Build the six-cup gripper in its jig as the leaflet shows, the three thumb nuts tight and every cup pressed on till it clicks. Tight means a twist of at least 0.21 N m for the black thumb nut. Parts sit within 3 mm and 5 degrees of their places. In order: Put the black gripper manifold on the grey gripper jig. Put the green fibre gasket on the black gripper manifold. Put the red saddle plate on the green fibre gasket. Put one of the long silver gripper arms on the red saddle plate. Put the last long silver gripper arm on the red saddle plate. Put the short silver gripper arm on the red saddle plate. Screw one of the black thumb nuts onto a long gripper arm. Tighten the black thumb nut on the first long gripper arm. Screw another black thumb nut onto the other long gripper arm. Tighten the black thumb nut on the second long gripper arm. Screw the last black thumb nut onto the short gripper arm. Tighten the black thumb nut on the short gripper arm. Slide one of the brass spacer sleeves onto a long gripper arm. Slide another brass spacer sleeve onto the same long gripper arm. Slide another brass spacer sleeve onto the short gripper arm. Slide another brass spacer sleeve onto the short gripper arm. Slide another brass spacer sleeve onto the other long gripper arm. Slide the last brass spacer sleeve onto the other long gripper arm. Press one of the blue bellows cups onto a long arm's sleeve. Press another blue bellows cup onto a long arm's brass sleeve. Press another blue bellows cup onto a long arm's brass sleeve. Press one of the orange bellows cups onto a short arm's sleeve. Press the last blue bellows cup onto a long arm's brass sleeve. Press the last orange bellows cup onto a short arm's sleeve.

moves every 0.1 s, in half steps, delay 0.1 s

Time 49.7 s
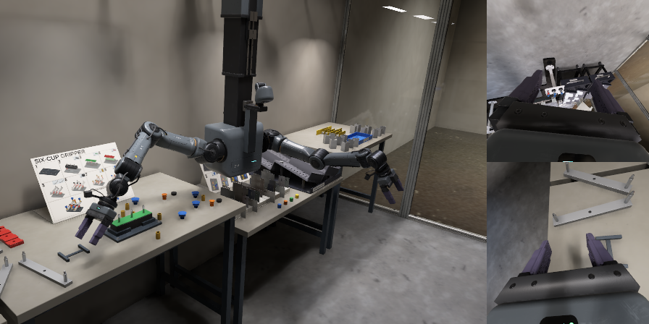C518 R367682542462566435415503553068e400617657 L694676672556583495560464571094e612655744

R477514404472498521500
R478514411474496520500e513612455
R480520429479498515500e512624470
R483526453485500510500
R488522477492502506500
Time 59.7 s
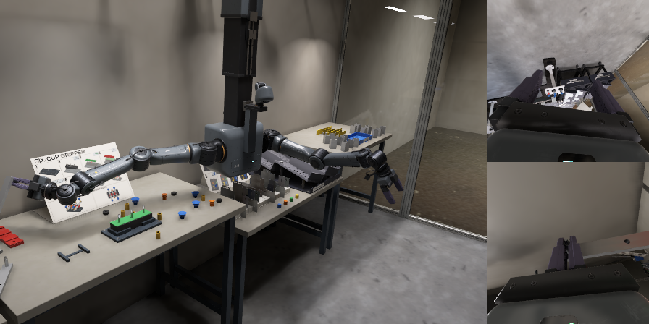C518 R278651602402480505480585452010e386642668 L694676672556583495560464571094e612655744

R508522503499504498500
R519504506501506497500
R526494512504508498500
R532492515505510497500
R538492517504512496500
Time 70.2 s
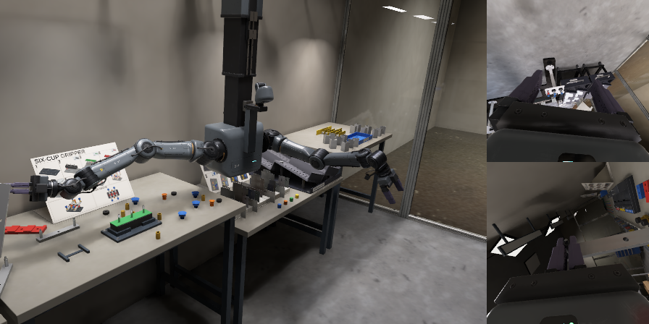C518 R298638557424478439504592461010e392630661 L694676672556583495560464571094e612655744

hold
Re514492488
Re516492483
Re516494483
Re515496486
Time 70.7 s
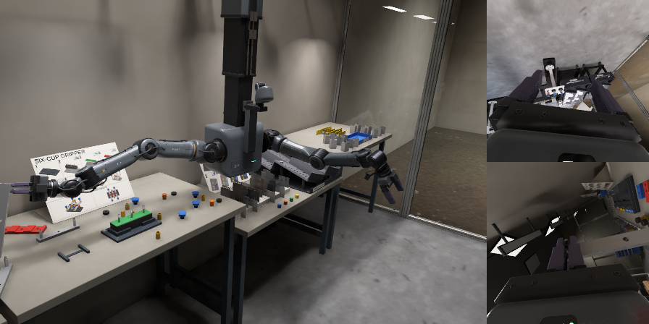C518 R298638557424478439504592461010e396627657 L694676672556583495560464571094e612655744

Re513498487
Re517498485
R500496500e516498483
Re516500483
R499502498
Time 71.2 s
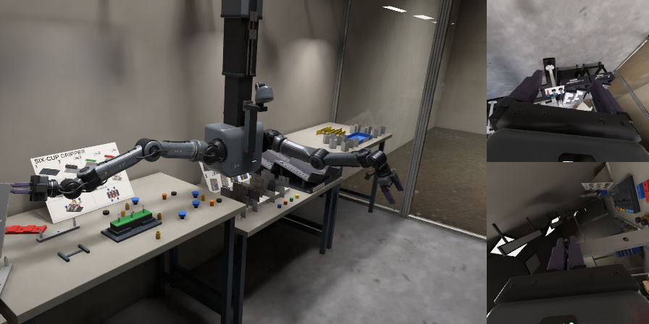C518 R298638557424478439504592461010e401626652 L694676672556583495560464571094e612655744

R499518498e504516491
R499536498498498501500e502526495
R501542497
R503538501
R508520507
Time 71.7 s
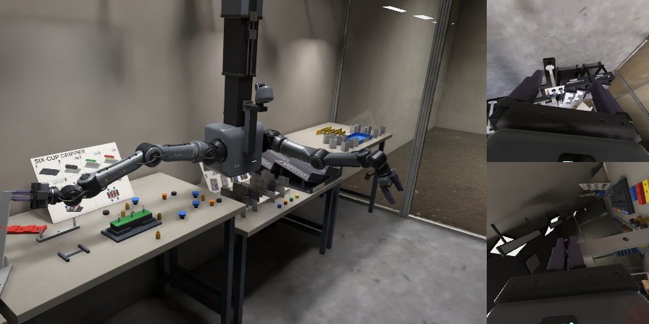C518 R298646556424477438504592461010e401631651 L694676672556583495560464571094e612655744

R512504514
R512494525501504502500
R510494533503508501500
R511494539504510500500
R512496546506510499500
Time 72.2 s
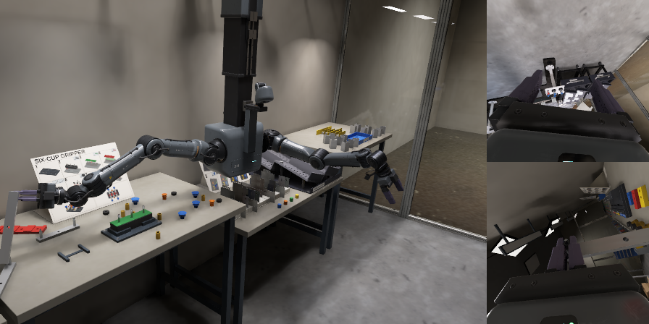C518 R301647563422478441503592462010e403622652 L694676672556583495560464571094e612655744

R514496547506510499500
R516496546506512499500e517452512
R520494544506512499500
R521494543506512499500
R523494542506512499500
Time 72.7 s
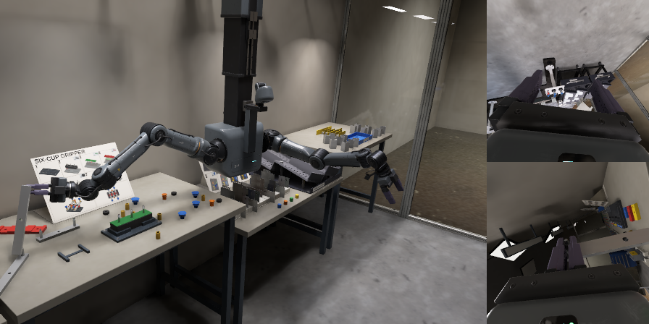C518 R307646576417482448500594467010e406608656 L694676672556583495560464571094e612655744

R527494540506512499500
R530496538505512497500
R529496537504512498500
R531496536505512497500e507474519
R533494535505510497500
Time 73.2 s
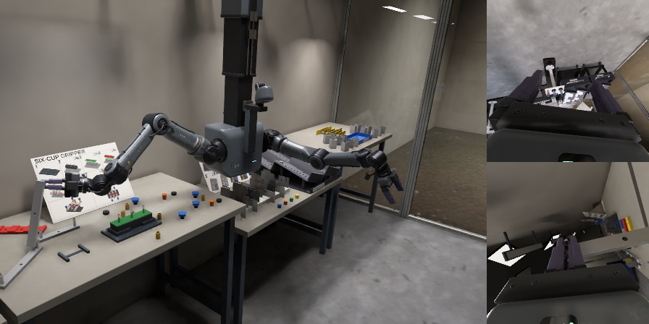C518 R315645587411486457498596472010e408599662 L694676672556583495560464571094e612655744

R535494534505512497500
R534496532504512498500
R534496532504512498500
R537496533505512497500
R536496531505512497500e504488507
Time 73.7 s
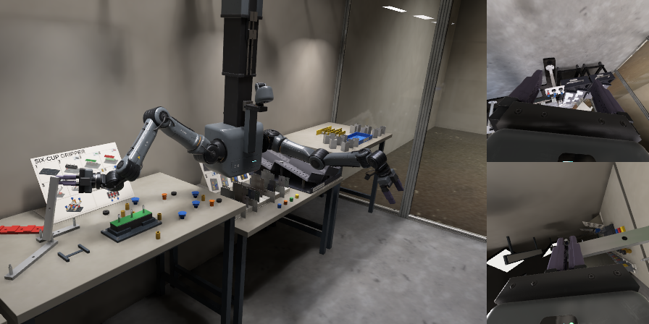C518 R325644596406490466498597477010e407594668 L694676672556583495560464571094e612655744

R534496532505512497500e513488496
R534496532504512498500e513492496
R534496532504512498500e510494497
R534496532504512498500e521488492
R533496530504512498500e535482485
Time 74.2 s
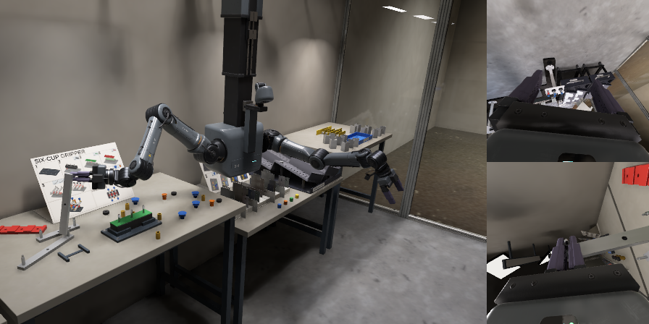C518 R335643606403494476498598483010e410590669 L694676672556583495560464571094e612655744

R533498530503512496500e540482482
R532498533504512496500e542478486
R533498535504512496500e545478487
R533498535505512497500e543480488
R529498532505512497500e542484490
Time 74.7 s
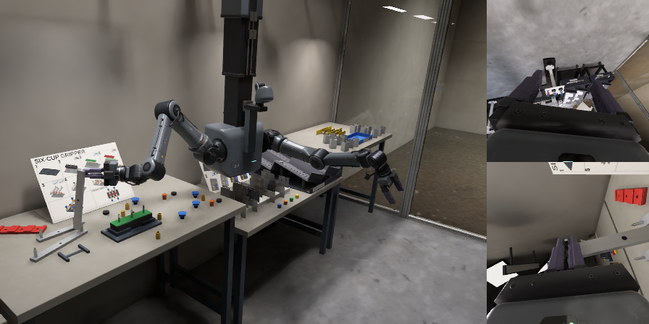C518 R345642616401498488500599486010e423584664 L694676672556583495560464571094e612655744

R521498525505510497500e537486493
R504492509e527490496
R488482495e523488497
R484460490e525480510
R489448492e504478530
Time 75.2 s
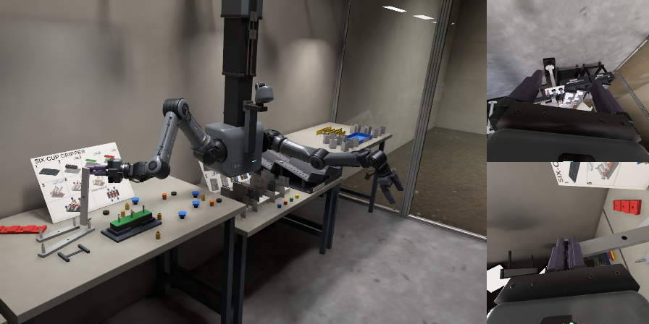C518 R346638618400500492501599489010e431580664 L694676672556583495560464571094e612655744

R496466496e489486528
hold
R500498500
hold
R501494497500500500500
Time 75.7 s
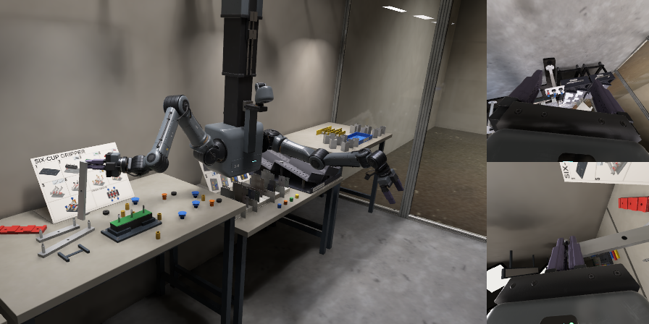C518 R345634617400500492501599489010e430578667 L694676672556583495560464571094e612655744

R505482488505496497500e473494527
R512474479511492495500e453494548
R515480468519488493500e453498546
R521490456525482492500e465500538
R525496452527480491500e476500528
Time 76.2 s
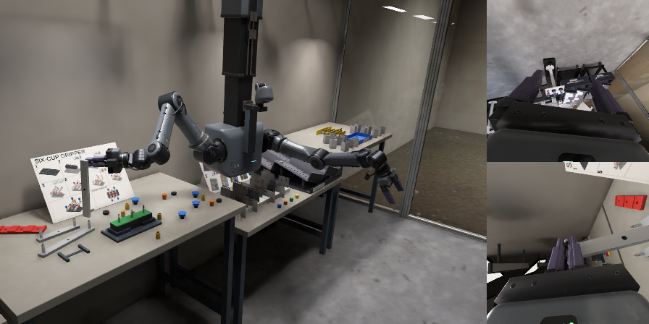C518 R348630612401507485507600502010e422577675 L694676672556583495560464571094e612655744

R528502453528480493500e483500520
R526506454528480493500
R526510454528480493500
R528512453529480495500
R528516453530480496500
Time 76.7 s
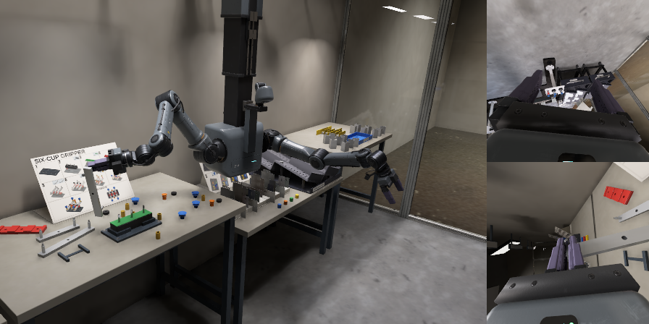C518 R356631599407521471511594531010e418577680 L694676672556583495560464571094e612655744

R527520455528482497500e487514491
R527522455529482499500e477522489
R527526455530480498500
R527530455531480500500
R527534455530480501500e496516475
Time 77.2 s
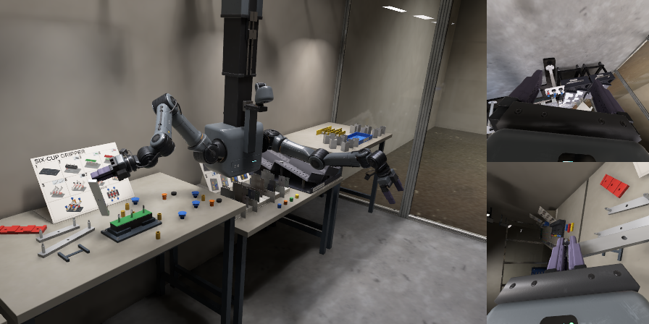C518 R363638586413533462505581558010e415581677 L694676672556583495560464571094e612655744

R527538455530480501500e482528473
R527538455529482504500e489528470
R525542456530482505500e505522464
R526546458530480505500e513518462
R528546457530480507500
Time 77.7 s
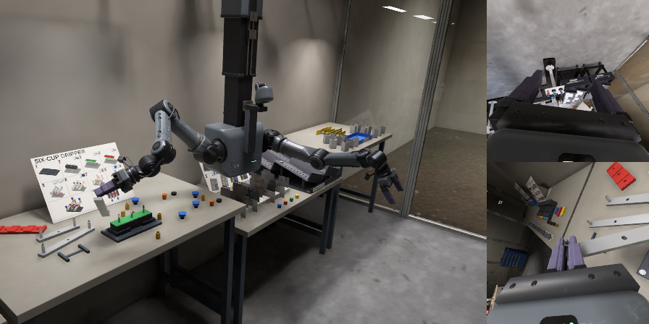C518 R371649574419541458491561579010e414587668 L694676672556583495560464571094e612655744

R528550457529480508500
R528552457529482508500
R526554458530482510500
R525554456529480513500
R525558456529480513500
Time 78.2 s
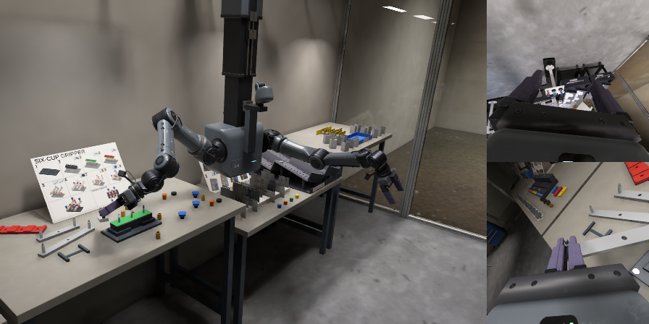C518 R379666561424547456469533589010e421596654 L694676672556583495560464571094e612655744

R526560458529482513500
R526560458528482515500
R526562458526482516500
R522572464522484513500e540546455
R518580473517486512500e536550460
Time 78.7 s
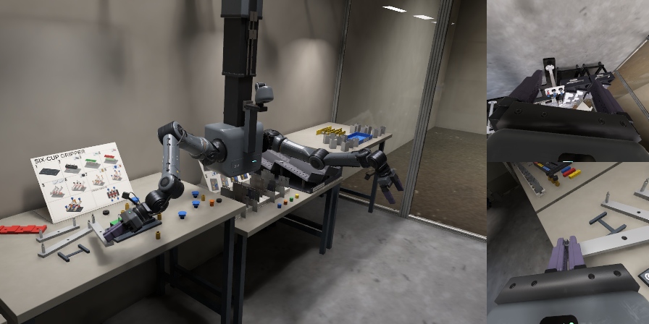C518 R386684549425548455451506587010e430608641 L694676672556583495560463571094e612655744

R510574484511492508500e522548469
R504560494e513538480
R502536499503498501500
R500520500
R500508500
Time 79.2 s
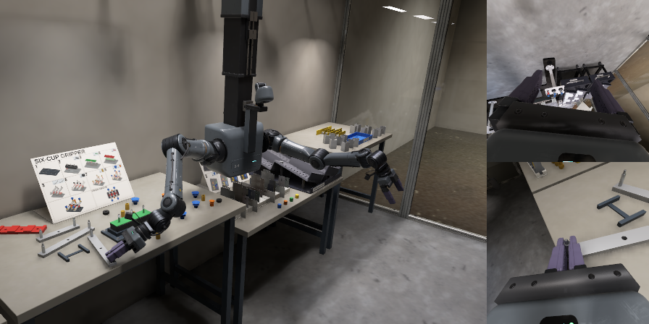C518 R387698547426548454447500585010e433616636 L694676672556583495560464571094e612655744

R500504500
hold
hold
R500498500499502498530
R500500500
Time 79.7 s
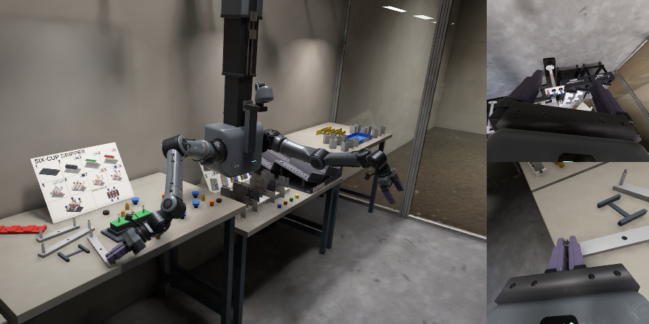C518 R387699547425548454447499585010e434617635 L694676672556583495560464571094e612655744

R500500500500500500500
hold
hold
hold
hold
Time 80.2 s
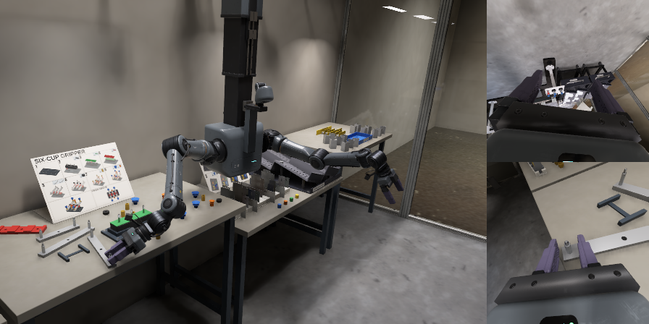C518 R387699547425548454448500585040e434617635 L694676672556583495560464571094e612655744

hold
R486472507501502497528
R466446517502504495500
R438452533501506493500
R414474547502508490500
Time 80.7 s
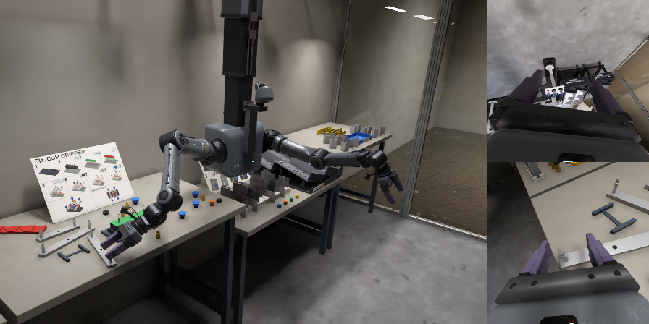C518 R382691550426550456449501586068e430613638 L695676672556583495560464571094e612655744

R406490554504510489500e453474539
R406494554504510489500e461478535
R408494553504510489500
R408494553504512489500
R406494554504512489500
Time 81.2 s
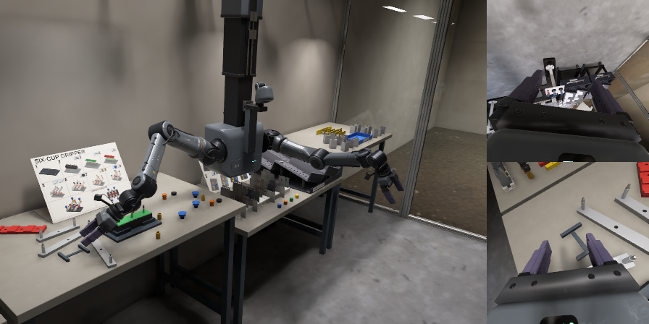C518 R354688566428560466459503591068e415605651 L694676672556583495560464571094e612655744

R406494554504510489500
R406494554504510491500
R406494554503512492500
R406494554503512492500
R406494554504512491500
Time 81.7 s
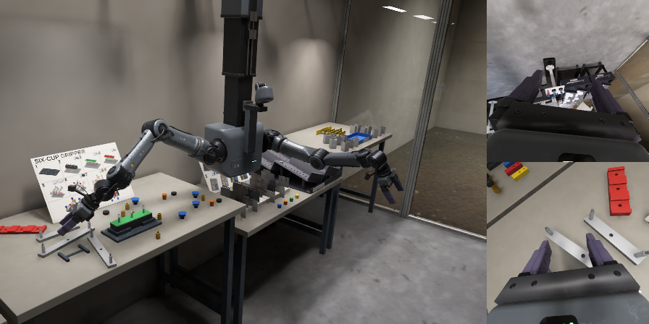C518 R327687581430567475469503595068e407606657 L694676672556583495560464571094e612655744

R406494554504512491500
R408494553503512492500
R408494553503512492500
R406496554505514493500
R408500553505514493500
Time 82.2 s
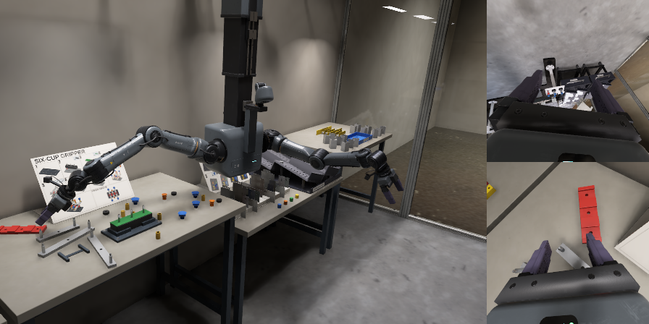C518 R301686595434574486481501598068e399616658 L694676672556583495560464571094e612655744

R416508551504512494500
R440526537503508496500
R465540520502504499500
R486530507500502500500
hold
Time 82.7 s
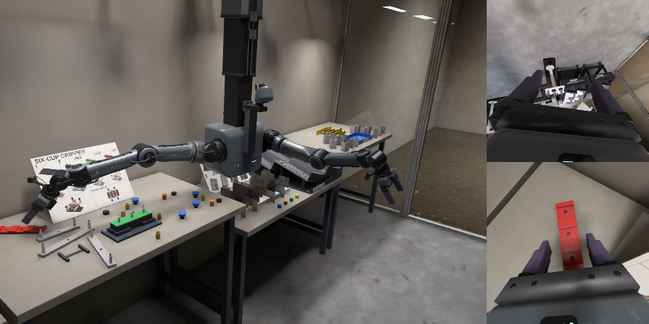C518 R287692604437577492488500599068e395635657 L694676672556583495560464571094e612655744

hold
hold
R498516501
R497534499
R499544498498500501500
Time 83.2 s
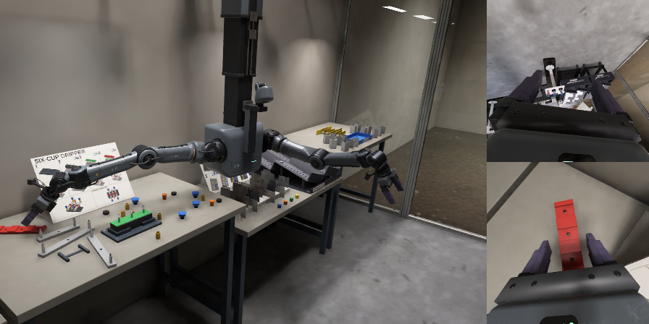C518 R287694604436577492488500599068e394636657 L694676672556583495560464571094e612655744

R500542500
R500534500
R500522500
hold
hold
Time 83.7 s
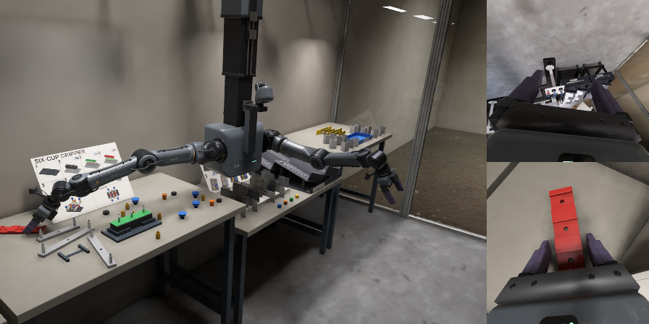C518 R287703604436576492488500599068e394641657 L694676672556583495560464571094e612655744

R499500498
hold
hold
R501500502500500500460
R501500502500500500460
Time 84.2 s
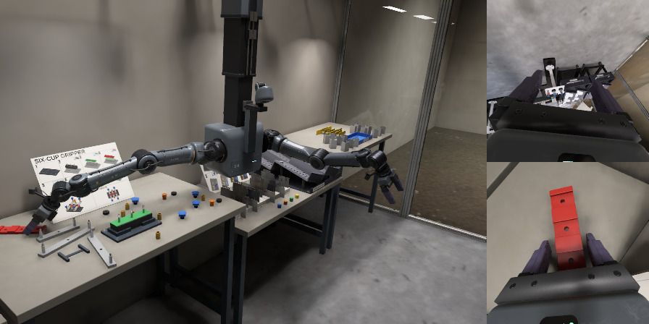C518 R287703604436576492488500599068e394641657 L694676672556583495560464571094e612655744

R500500500500500500460
hold
R500500500500500500460
R500500500500500500490
R500500500500500500490
R500500500500500500490
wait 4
R506470504500498500500
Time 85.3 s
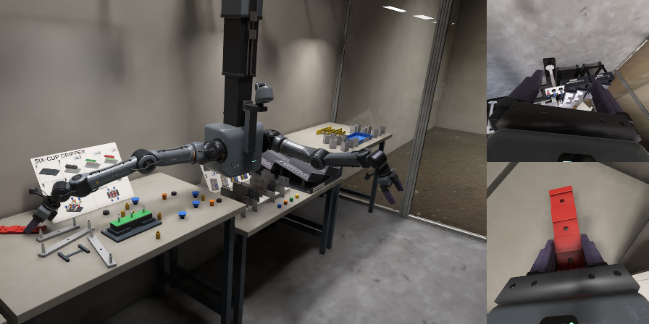C518 R287703604436576492488500599050e394641657 L694676672556583495560464571094e612655744

R514440506502496499500
R530426507503492501500e498396528
R556436510504488500500e498378550
R579446514504482500500e504372563
R594462518506478499500
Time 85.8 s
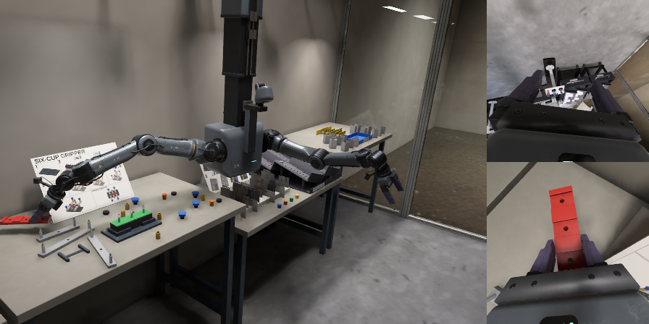C518 R294690606437577490482498598050e394620664 L694676671556583495560464571094e612655744

R601472523506476499500
R603478522504476500500
R603482522504478500500e519430564
R603484522504478500500e518442563
R589486521504480500500
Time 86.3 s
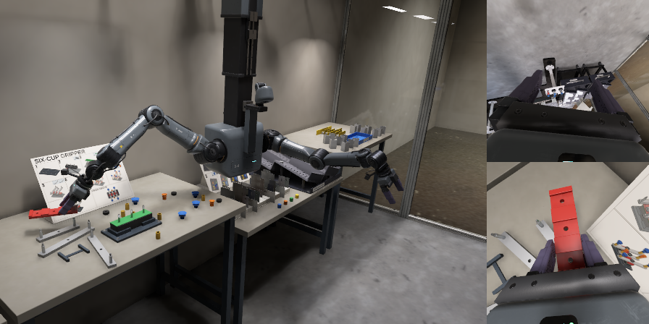C518 R322683611440577480461493592050e399593682 L694676672556583495560464571094e612655744

R564490517504484500500
R548492512503488501500
R543492510501490502500e504486530
R543494510501490502500e464520558
R551492513503488501500e427560583
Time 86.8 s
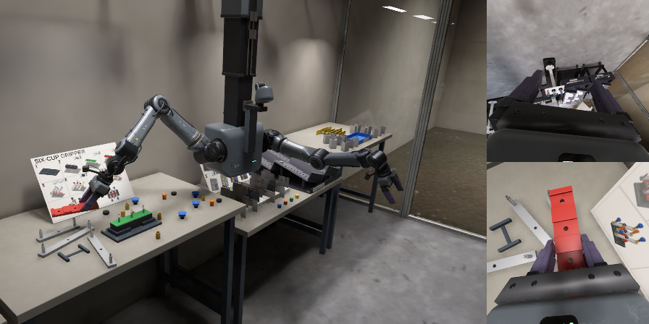C518 R342680616443577473447490584050e399586697 L694676672556583495560464571094e612655744

R561490514503486501500e423580583
R565488514502486504500e438578564
R580488516503482505500e453572548
R595486520504478504500e464562536
R598484522504478504500e478542522
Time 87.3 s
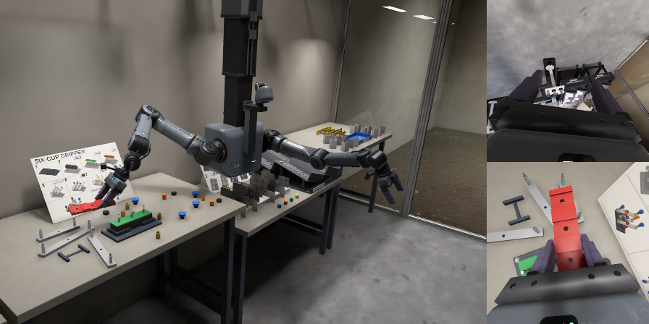C518 R358677620445577467436487576050e385603712 L694676672556583495560464571094e612655744

R597486521503478505500e491520509
R584498516503482505500e497506499
R563510511502486504500e504492494
R537510506501492502500e506488495
R513504503e504492498
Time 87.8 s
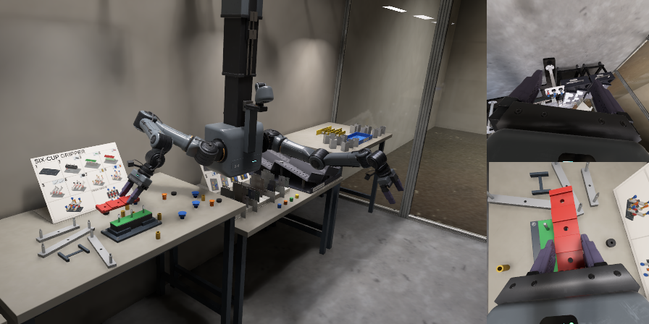C518 R382676625448575459424481562050e383608714 L694676672556583495560464571094e612655744

hold
hold
R527504496498498501500e514472484
R550508493e522458464
R548510494e517472458
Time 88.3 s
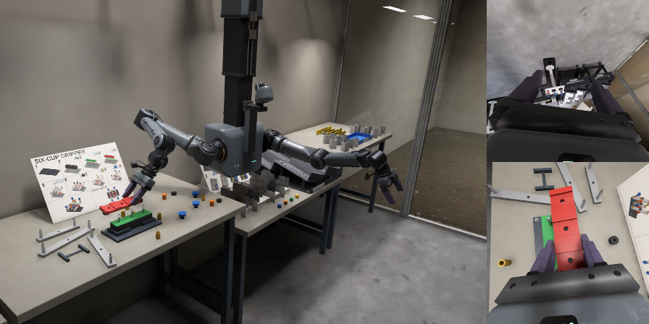C518 R387677625449575458423481561050e386602710 L694676672556583495560464571094e612655744

R538510495e515476468
R521506498e517474480
R508502498e514478493
R502500499e507488501
Re503496501
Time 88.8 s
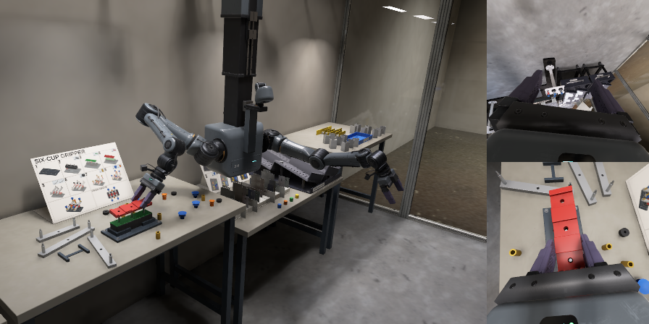C518 R394679624449575458423481561050e389597705 L694676672556583495560464571094e612655744

R500498500498500501500
hold
hold
R497498499
R497500499
R497506499
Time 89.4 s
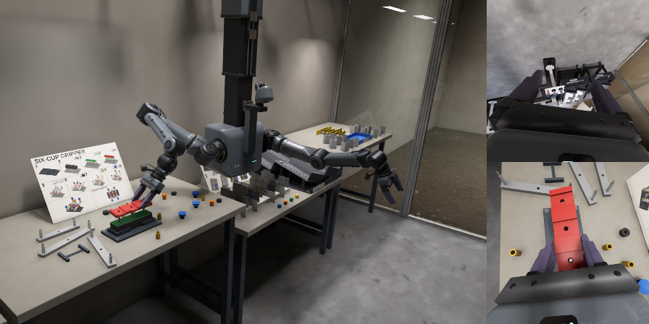C518 R394680624449575458423482561050e389597705 L694676672556583495560464571094e612655744

R500510500
R500506500
hold
hold
hold
R502506499
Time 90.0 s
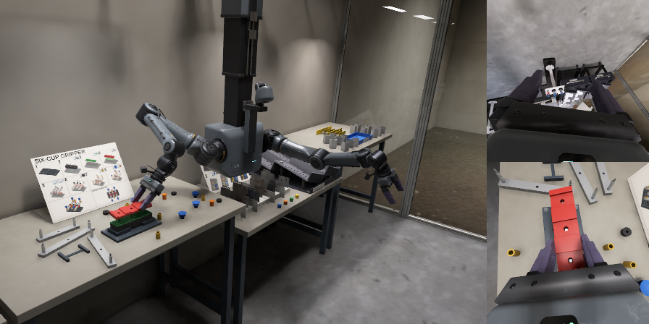C518 R394681624449575458423482561050e389598705 L694676672556583495560464571094e612655744

R502512499
R500512500
R500510500497500499500
R500508500489500487500
R498508501483500479500e467550568
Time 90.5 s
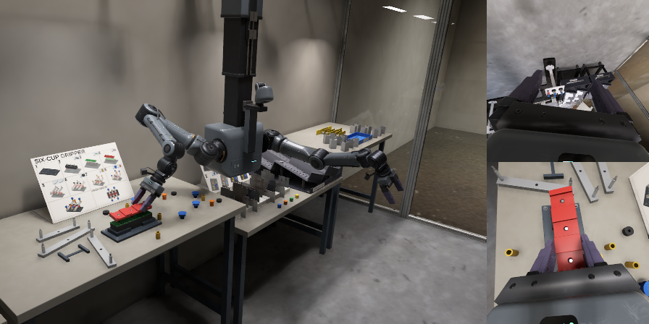C518 R394684624449575457423482561050e389598704 L694676672556583495560464571094e612655744

R498506501488500486500e472546547
R497500499496500496500
hold
hold
R498510501494500496500e487530513
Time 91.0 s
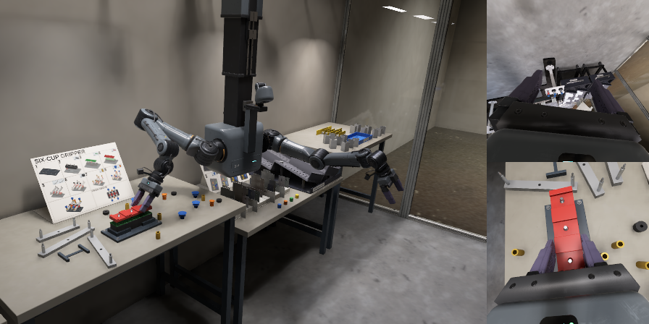C518 R394685624457576452422495562050e384606713 L694676672556583495560464571094e612655744

R498520501492500493500e474560524
R498520501495500494500e481548516
R500514500
R500506500
hold
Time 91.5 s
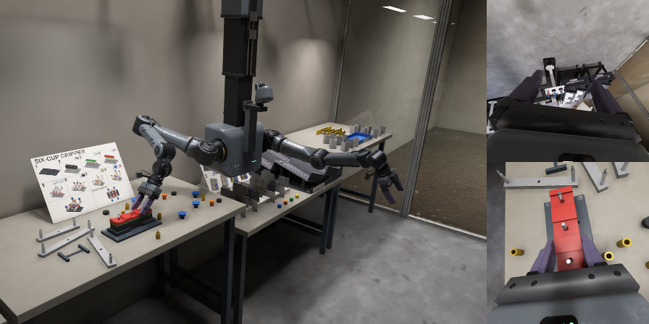C518 R394689624460576449422501562050e380615716 L694676672556583495560464571094e612655744

hold
R500500500500500500512
hold
hold
hold
hold
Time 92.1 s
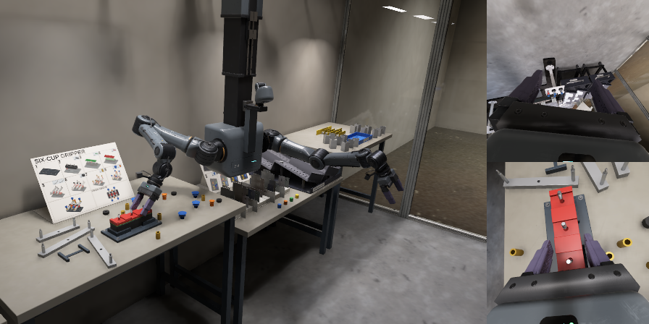C518 R394689624460576449422501562062e380615716 L694676672556583495560464571094e612655744

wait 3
R504486512501508493500e501500506
R509472522503516487500e499504507
R507476523503524483500
R503486519502528481500
R498490514502530481500
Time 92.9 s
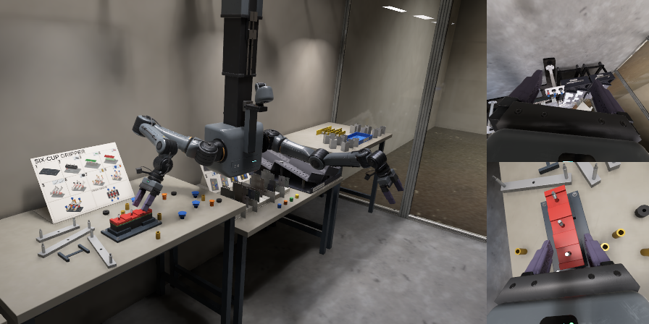C518 R395685628461580454429506570062e380614717 L694676672556583495560464571094e612655744

R497492513504530480500
R495494512504530482500e508478489
R494496510504532485500e512470487
R494496510504532485500e512474487
R494498510504532485500e514472488
